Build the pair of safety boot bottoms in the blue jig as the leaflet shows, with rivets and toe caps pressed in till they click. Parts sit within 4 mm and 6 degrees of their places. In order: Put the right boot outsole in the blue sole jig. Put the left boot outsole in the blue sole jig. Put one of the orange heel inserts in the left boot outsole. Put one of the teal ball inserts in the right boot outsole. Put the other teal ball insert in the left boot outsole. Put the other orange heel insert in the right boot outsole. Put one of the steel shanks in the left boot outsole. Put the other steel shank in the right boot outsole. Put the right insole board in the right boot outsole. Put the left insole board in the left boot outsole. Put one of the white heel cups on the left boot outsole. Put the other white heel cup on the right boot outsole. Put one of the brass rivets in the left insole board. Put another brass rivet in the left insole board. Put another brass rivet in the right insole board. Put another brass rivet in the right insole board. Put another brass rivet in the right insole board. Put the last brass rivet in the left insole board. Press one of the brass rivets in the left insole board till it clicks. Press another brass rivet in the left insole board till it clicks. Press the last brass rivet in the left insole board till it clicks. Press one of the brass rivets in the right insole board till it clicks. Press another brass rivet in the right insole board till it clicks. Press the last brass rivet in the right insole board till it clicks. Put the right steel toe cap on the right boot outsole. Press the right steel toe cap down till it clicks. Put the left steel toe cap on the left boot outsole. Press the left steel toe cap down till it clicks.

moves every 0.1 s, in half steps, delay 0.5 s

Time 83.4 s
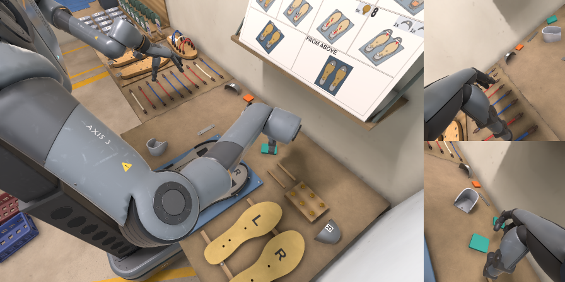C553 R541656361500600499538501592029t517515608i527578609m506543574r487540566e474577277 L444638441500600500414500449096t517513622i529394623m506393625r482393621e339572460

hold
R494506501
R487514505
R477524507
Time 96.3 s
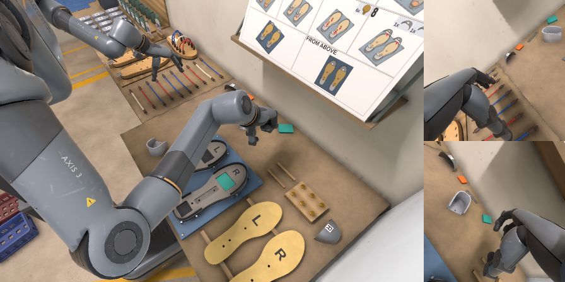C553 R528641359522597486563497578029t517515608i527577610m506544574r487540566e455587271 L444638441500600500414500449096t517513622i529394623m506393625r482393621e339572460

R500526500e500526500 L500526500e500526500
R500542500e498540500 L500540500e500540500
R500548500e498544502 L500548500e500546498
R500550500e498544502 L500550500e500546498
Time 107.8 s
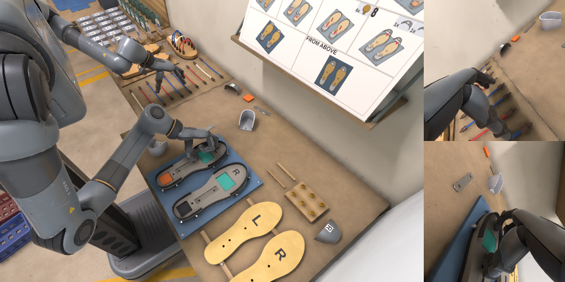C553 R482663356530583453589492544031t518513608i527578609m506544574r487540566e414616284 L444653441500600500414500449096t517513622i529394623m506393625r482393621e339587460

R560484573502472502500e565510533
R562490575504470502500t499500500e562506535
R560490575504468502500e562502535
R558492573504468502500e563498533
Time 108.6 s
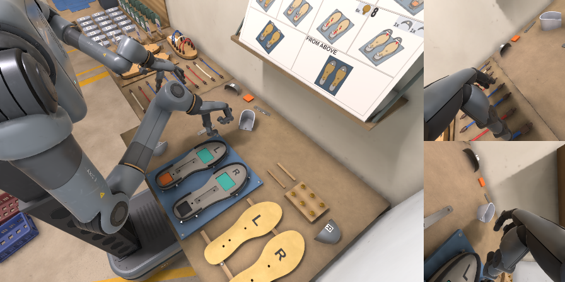C553 R498651375539584463576493565029t517515608i527578609m506544575r487540566e429619294 L444653441500600500414500449096t517513622i529394623m506393625r482393621e339587460

R541504565504464504500
R537506563504466504500
R532510560504466504500
R526514557502464504500
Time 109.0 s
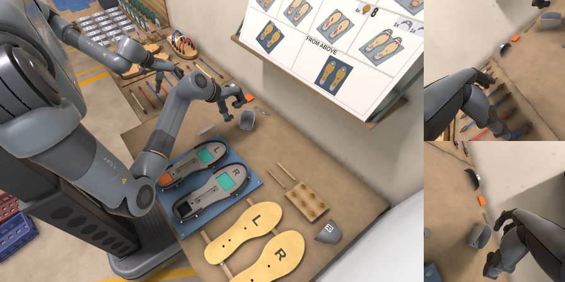C553 R512650394545586477555494583030t517514608i527578609m506544575r487540566e443618302 L444653441500600500414500449096t517513622i529394623m506393625r482393621e339587460

R522516555502464504500
R518518552501464506500
R514520552501464506500
R511520549501464506500
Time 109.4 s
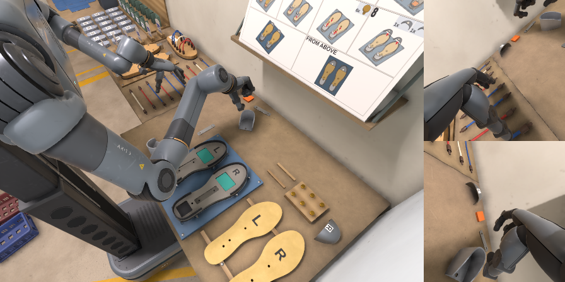C553 R520651407546588488535494594030t517514608i527578609m506544575r487540566e456614308 L444653441500600500414500449096t517513622i529394623m506393625r482393621e339587460

R507522545499466506500
R507522541499468506500
R504518533502474504500
R504510523502482502500
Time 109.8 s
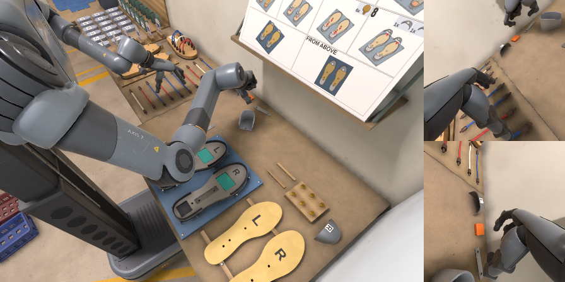C553 R526654421544590503505494600030t517514608i527578609m506544575r487540566e467608314 L444653441500600500414500449096t517513622i529394623m506393625r482393621e339587460

R501506510500490502500
R500502502
hold
hold
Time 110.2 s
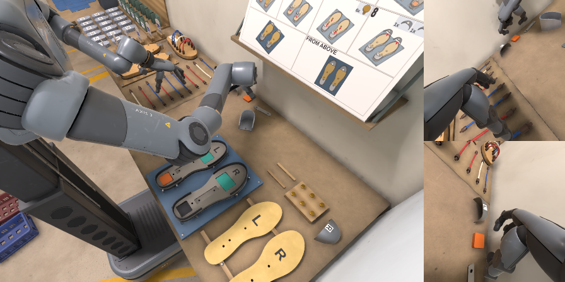C553 R527658430539591512483494598030t517514608i527578609m506544575r487540566e476599323 L444653441500600500414500449096t517513622i529394623m506393625r482393621e339587460

R500512500
R502526500
R500536500
R500540500
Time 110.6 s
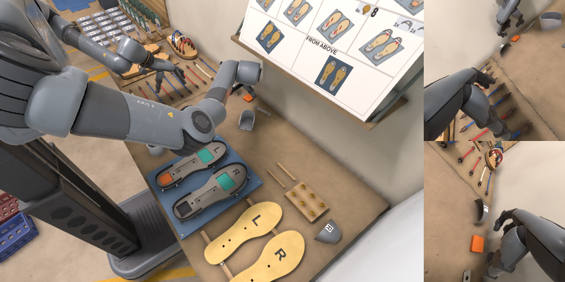C553 R528660434537592515475494597030t517514608i527578609m506544575r487540566e479595327 L444653441500600500414500449096t517513622i529394623m506393625r482393621e339587460

R500536498
R500526500502500500500
R500514500
hold
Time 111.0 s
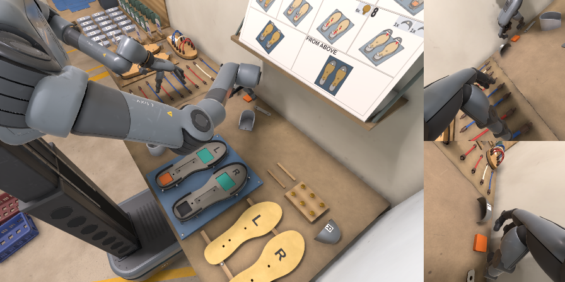C553 R528664434537592515475494597030t517514608i527578609m506544575r487540566e478596328 L444653441500600500414500449096t517513622i529394623m506393625r482393621e339587460

hold
hold
Rt500505499i499495500
hold
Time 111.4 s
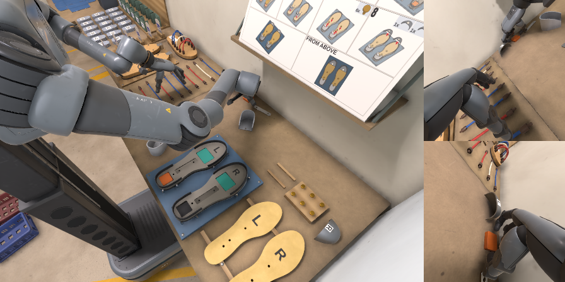C553 R528671434537592516475493597030t517514608i527578609m506544575r487540566e476596332 L444653441500600500414500449096t517513622i529394623m506393625r482393621e339587460

Rt500505500i499495500
Rt500504500i499495500
Ri499495500
Rt500502500i499495500
Rt500499500i500499500
Rt501501499i500498498m500500498r500500499
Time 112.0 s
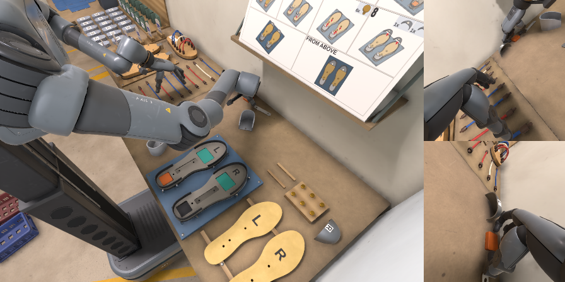C553 R528671434537592516475493597024t517518607i526574609m506544575r487540566e476596332 L444653441500600500414500449096t517513622i529394623m506393625r482393621e339587460

Rt501504499i500496498m500500497r500500497
Rt501505499
Rt500506499i499494499m500500497r500500497
Ri499493498m500500497r500500497
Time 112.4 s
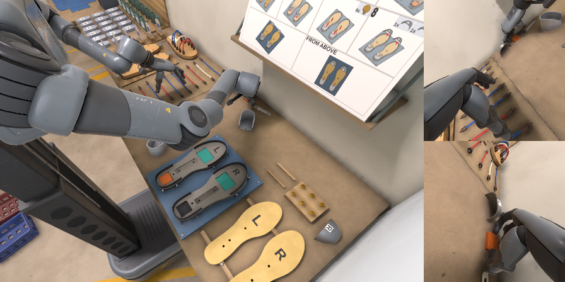C553 R528671434537592516475493597019t517521608i526570609m506544575r487540566e476596332 L444653441500600500414500449096t517513622i529394623m506393625r482393621e339587460

Rt500506499m500500497r500500497
Rm500500497r500500497
Rt501506498m500500497r500500497
R500498498e502494498 L500496500
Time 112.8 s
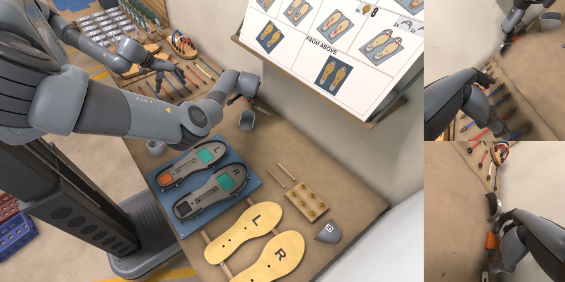C553 R528671434537592516475493597019t517521607i526569608m506544573r487540565e476596332 L444653441500600500414500449096t517513622i529394623m506393625r482393621e339587460

R500484500m500500497r500501498e502482498 L500482500e500482500
R500466500e502468498 L500466500e500468500
R500452500e502460496 L500454500e500458502
R500450498m500501498r500501499e503460494 L498450500e500456502
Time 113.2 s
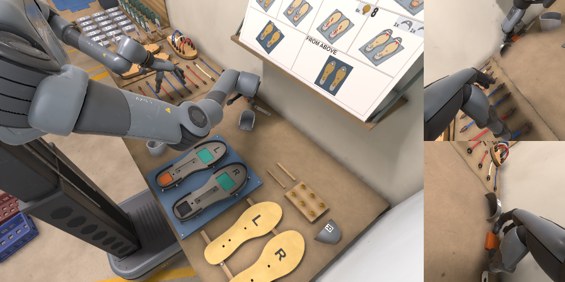C553 R528671434537592516475493597018t517522608i526569609m506544569r487540561e476596332 L444653441500600500414500449096t517513622i529394623m506393625r482393621e339587460

R500456500e500460498 L500456500e500460500
R500464500e498460502 L500464500e500462498
R500476500e495462508 L500476500e500466496
Re497480506
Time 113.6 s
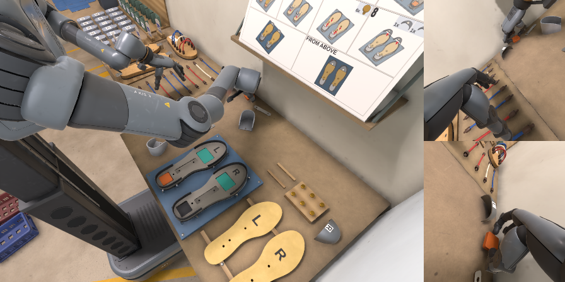C553 R528667434537592516475493597017t517522608i526568609m506544566r487541558e477593331 L444649441500600500414500449096t517513622i529394623m506393625r482393621e339583460

hold
hold
hold
hold
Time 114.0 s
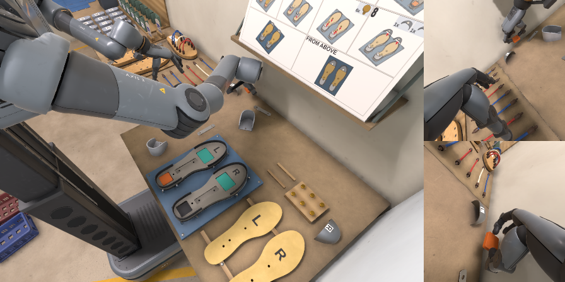C553 R528657434537592516475493597017t517523608i526568609m506545564r487542557e477584331 L444639441500600500414500449096t517513622i529394623m506393625r482393621e339574460

R493496489500504498500
R487496476500510498500
R475500451500516500500
R465500432500522500500
R459500415500526500500
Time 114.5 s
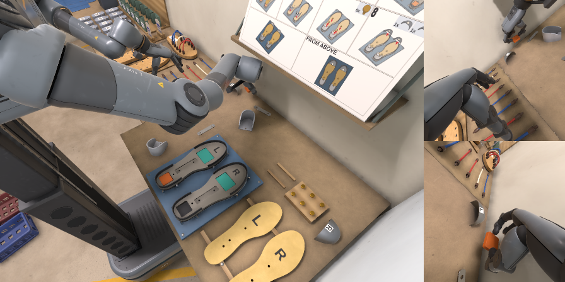C553 R528656434537592516475493597017t517523608i526568609m506545564r487542557e476581332 L444638441500600500414500449096t517513622i529394623m506393625r482393621e339572460

R456500409500530500500
R456500407500532500500
R456500409500530500500
R456502409500530500500
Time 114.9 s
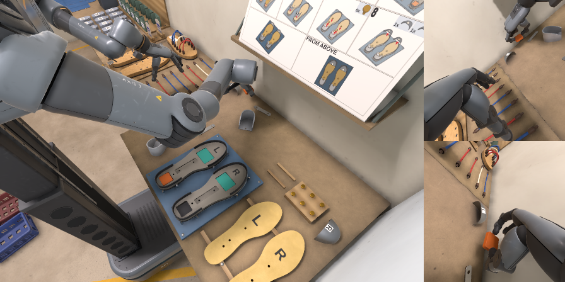C553 R525656428538591513482493598017t517523608i526568609m506545564r487542557e474586323 L444638441500600500414500449096t517513622i529394623m506393625r482393621e339572460

R456502407498530500500
R454502406498530500500
R454502408498530500500
R454504406498530500500
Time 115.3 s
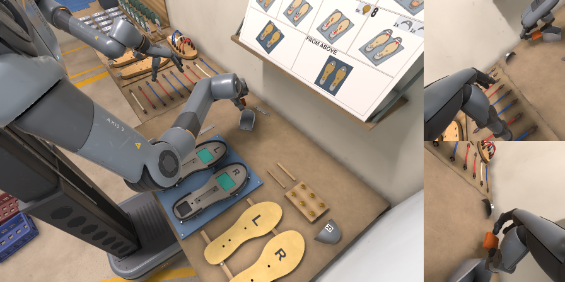C553 R515656409540592505503493600017t517523608i526568609m506545564r487542557e459597304 L444638441500600500414500449096t517513622i529394623m506393625r482393621e339572460

R454504408500530500500
R456502409500530500500
R456502407498530500500
R454504408498530500500
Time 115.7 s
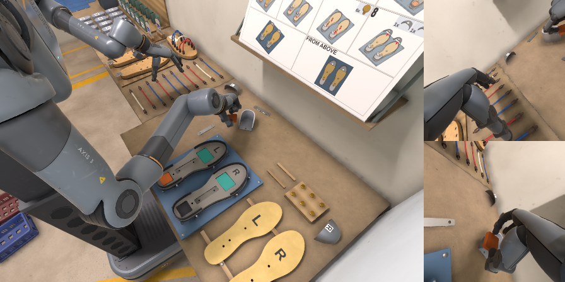C553 R505655389540592496525493597017t517523608i526568609m506545564r487542557e440602290 L444638441500600500414500449096t517513622i529394623m506393625r482393621e339572460

R454504408498530500500
R456502409498530500500
R456502409498530500500
R456502409500530500500
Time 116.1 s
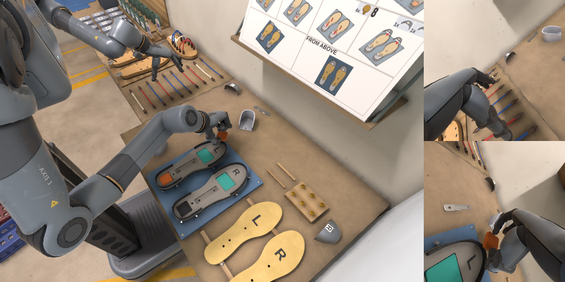C553 R495656368538592488546493589017t517523608i526568609m506545564r487542557e418600280 L444638441500600500414500449096t517513622i529394623m506393625r482393621e339572460

R456502409500530500500e422448495
R456502409498530500500e437446489
R458500411498530498500e442446494
R459502415498528500500e455448487
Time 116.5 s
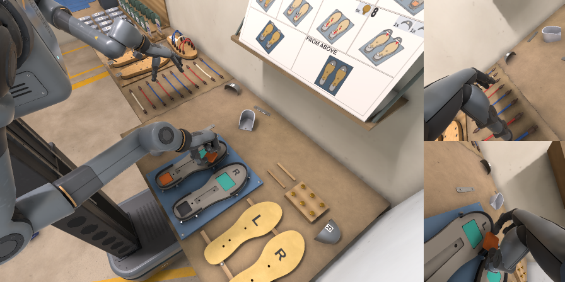C553 R485656348534592479564493576017t517523608i526568609m506545564r487542557e396593275 L444638441500600500414500449096t517513622i529394623m506393625r482393621e339572460

R464502424500524500500e465454490
R474502445500518500500e472466499
R484502466498510500500
R494500485498504500500
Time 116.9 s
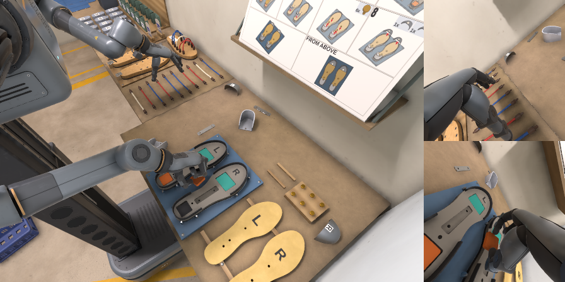C553 R475656327528592472580494560017t517523608i526568609m506545564r487542557e379581274 L444638441500600500414500449096t517513622i529394623m506393625r482393621e339572460

R498500496
hold
hold
R502502500503502506500
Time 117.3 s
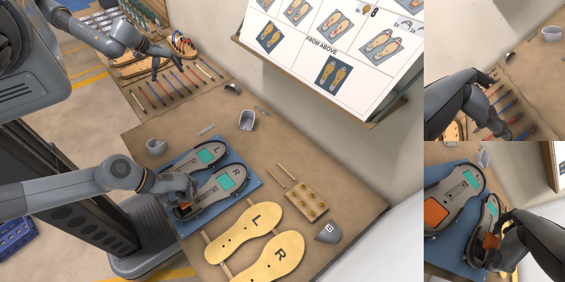C553 R467656311523592467589493544017t517523608i526568609m506545564r487542557e370571272 L444638441500600500414500449096t517513622i529394623m506393625r482393621e339572460

R502504500507500513500
R502508500508498519500
R504512500511500525500
R504512500515500530500
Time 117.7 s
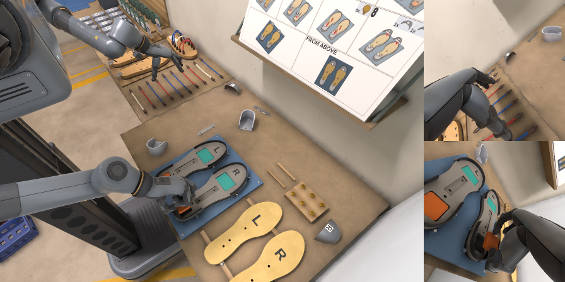C553 R466656309523591466590494543017t517523608i526568609m506545564r487542557e369570272 L444638441500600500414500449096t517513622i529394623m506393625r482393621e339572460

R504512500513498528500
R502512502508498519500
R500512502505500511500
R500510502
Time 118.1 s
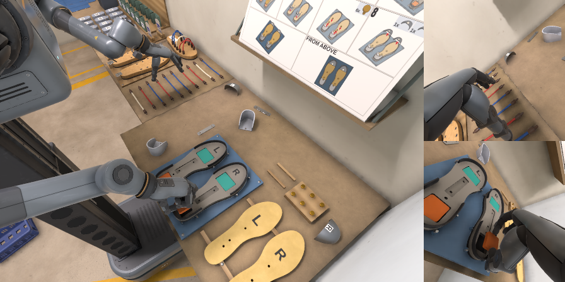C553 R466658309512595471591501542017t517523608i526568609m506545564r487542557e373571268 L444638441500600500414500449096t517513622i529394623m506393625r482393621e339572460

R498508500
R500504500
R504502498t500505498r500501499
R506502499
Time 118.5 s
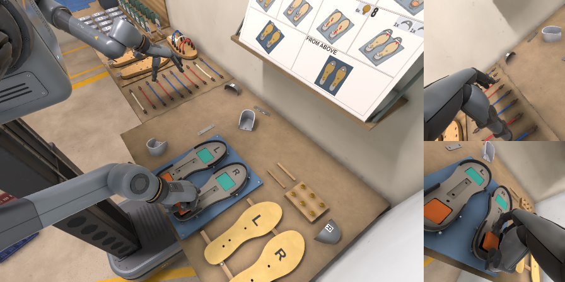C553 R466661309496598478589513544017t517523608i526568609m506545564r487542557e385572258 L444638441500600500414500449096t517513622i529394623m506393625r482393621e339572460

hold
R502500500
R502502502
hold
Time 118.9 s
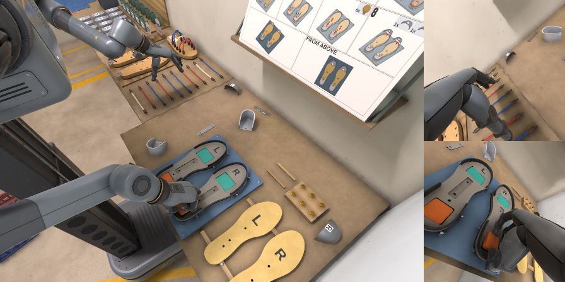C553 R466662310495598479589514543017t517523608i526568609m506545564r487542557e386572258 L444638441500600500414500449096t517513622i529394623m506393625r482393621e339572460

hold
R500500500
hold
Rt500503499i500495498
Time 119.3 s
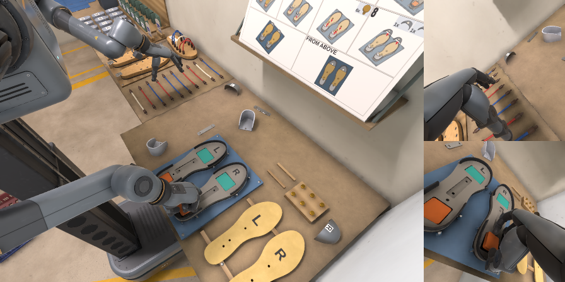C553 R467663309495598479589514543017t517523608i526568609m506545564r486543556e386573258 L444638441500600500414500449096t517513622i529394623m506393625r482393621e339572460

Rt500501499i500498499
Rt500499500i500501500
Rt500498500i500502500
Rt500497500i500503500
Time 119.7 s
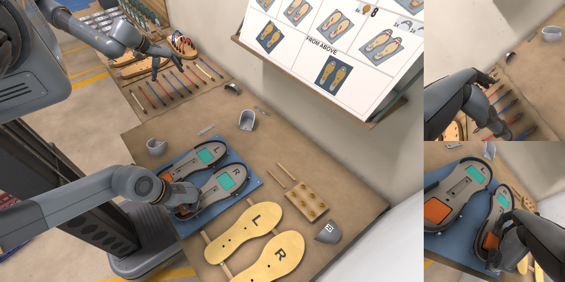C553 R467663309495598479589514543017t517523608i526568609m506545564r486543556e386573258 L444638441500600500414500449096t517513622i529394623m506393625r482393621e339572460

Rt501494500i501507500m500499504r500499504
Rm500498507r500499505
Rm500498507r500500506
Rm500500506r500499506
Rm500500504
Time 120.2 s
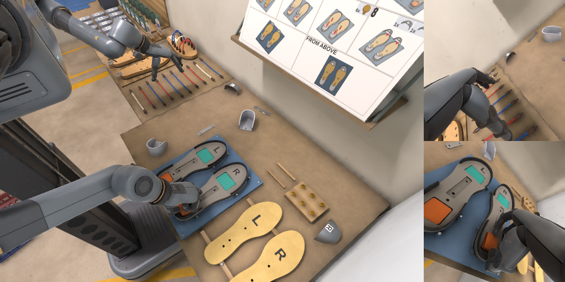C553 R467663310495598479589514543018t517522608i526569609m506545564r486543556e386573258 L444638441500600500414500449096t517513622i529394623m506393625r482393621e339572460

Rm500501503r500499504
Rm500500502r500499502
hold
hold
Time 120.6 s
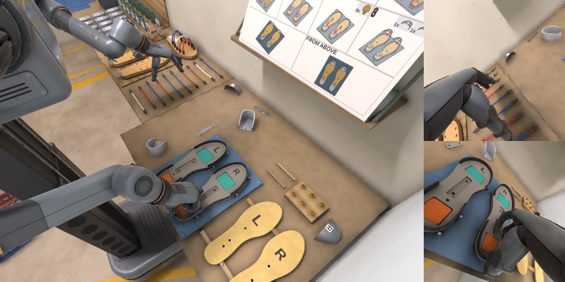C553 R467663310495598479589514543026t517516608i527576609m506543570r487542561e386573258 L444638441500600500414500449096t517513622i529394623m506393625r482393621e339572460

Lm500501500
Lm500515500r501508501
Lm500547486r503537497
Li500501500m500555466r505562472
Lm500542454r504555453
Lm500518465r501528452
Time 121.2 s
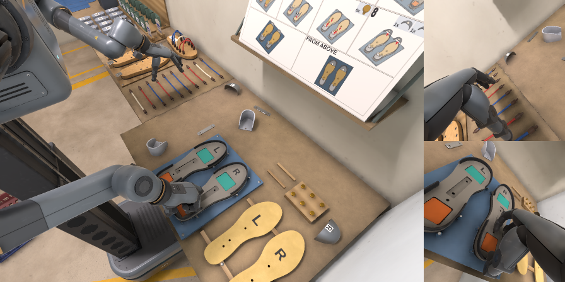C553 R467663310495598479589514543027t518516608i527576609m506544575r487540566e386573258 L444638441500600500414500449096t517513622i529394623m506393625r482393621e339572460

hold
Lm500502494r500500490
Lr500499496
R502492500 Lm500500499
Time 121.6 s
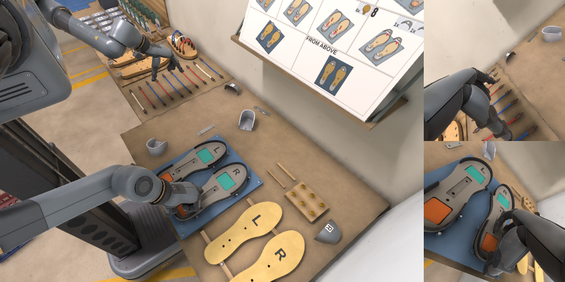C553 R467663309495598479589514543027t518516608i527576609m506544575r487540566e386573258 L444638441500600500414500449076t517513622i529395624m506446601r486446607e339572460

R504480500502502502500
R520466502504508500500
R546454505506516499500
R569448510508526497500
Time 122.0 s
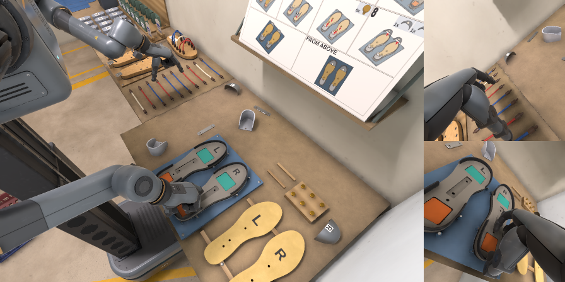C553 R467663309495598479589514543027t518516608i527576609m506544575r487540566e386573258 L444638441500600500414500449071t517513622i529395624m506456575r487460568e339572460

R585448512511532495500
R591448514513534495500
R591450514513534495500e549554530
R589450512511534493500e553552532
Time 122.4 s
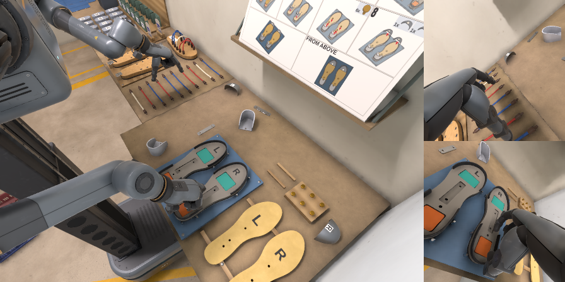C553 R469659310494598481590513541027t518516608i527576609m506544575r487540566e387572257 L444638441500600500414500449071t517513622i529395624m506456575r487459566e339572460

R581454511511532493500
R567462510509526493500
R545476507505518494500
R524486503
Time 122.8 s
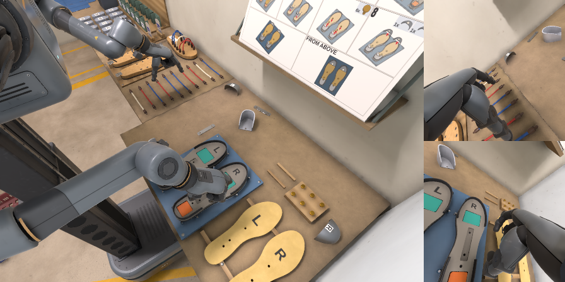C553 R489646313494599491598508518027t518516608i527576609m506544575r487540566e394581261 L444638441500600500414500449071t517513622i529395624m506456575r487459566e339572460

R508494501500502498500
hold
R500500500
hold
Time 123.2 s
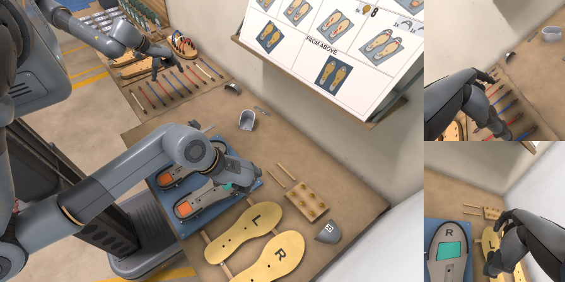C553 R506637316498600500600502496027t518516608i527576609m506544575r487540566e405592268 L444638441500600500414500449071t517513622i529395624m506456575r487459566e339572460

R500504500 L500506500
R500518500e500518498 L500518500e500518500
R500534500e500536498 L500534500e500536502
R500546500e500544500 L500544500e500544500
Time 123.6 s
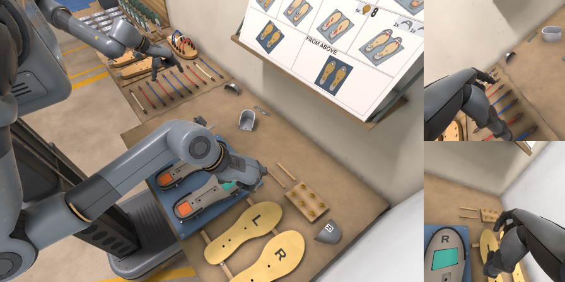C553 R508636316498600500600502494027t518516608i527576609m506544575r487540566e407594270 L444638441500600500414500449071t517513622i529395624m506456575r487459566e339572460

R500548500e498542502 L500548500e500544498
R500548500e498542502 L500548500e500544498
R500538500e500542500 L500538500e500540500
R500522500e502534498 L500522500e500528504
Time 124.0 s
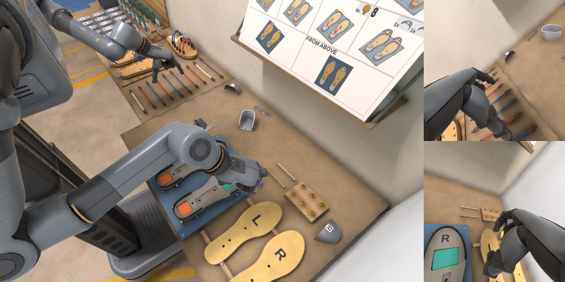C553 R508639316498600500600502494027t518516608i527576609m506544575r487540566e407595270 L444641441500600500414500449071t517513622i529395624m506456575r487459566e339573460

Re502516498 L500506500
hold
hold
hold
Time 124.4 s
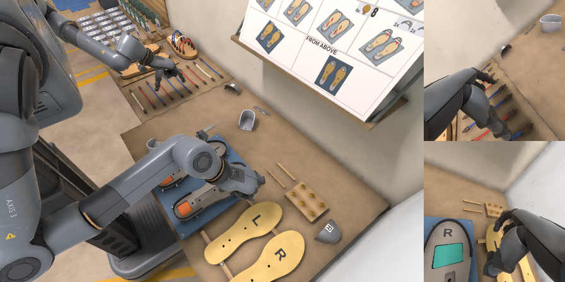C553 R508648316499600500600502494027t518516608i527576609m506544575r487540566e407604270 L444650441500600500414500449071t517513622i529395624m506456575r487459566e339583459

hold
L511498495t500495501i499506501
L523496489500502500500
R500500500 L546492481500504502500
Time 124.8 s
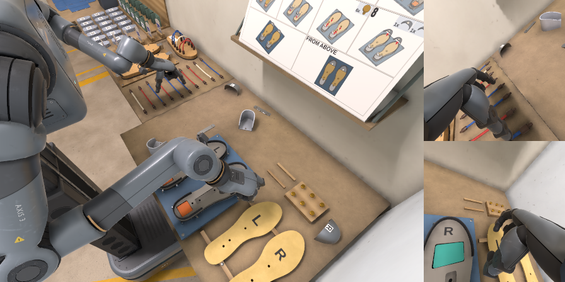C553 R508651316499600500600501494027t518516608i527576609m506544575r487540566e407609270 L444653441500600500414500449071t517513622i529395624m506456575r487459566e339587460

L568486471500504502500t500498501
L582484465500504502500
L589484462498506502500
L589486460498506502500e596528491
L589488460500506502500t500499500
